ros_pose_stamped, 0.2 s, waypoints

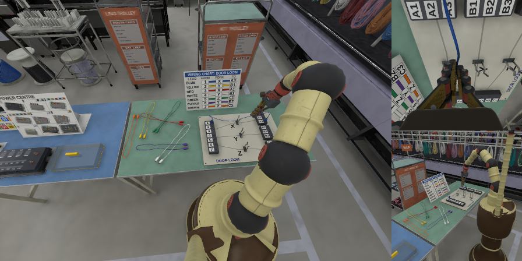R 548 -349 145, 5 34 -94, -99 13 0, 1. Base. Head -13 57. Camera 46 171 895, 52 -12 -84, -22 -98 0
pose: {position: {x: 0.5479, y: -0.3489, z: 0.1451}, orientation: {x: -0.648, y: 0.742, z: 0.114, w: 0.131}}
gripper: {position: 0.0009}
base: {forward: 0.0000, left: 0.0000, turn_left: 0.000}
head: {pan: -0.219, tilt: 0.999}

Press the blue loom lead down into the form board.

pose: {position: {x: 0.5495, y: -0.3491, z: 0.1240}, orientation: {x: -0.649, y: 0.742, z: 0.106, w: 0.126}}
gripper: {position: 0.0000}
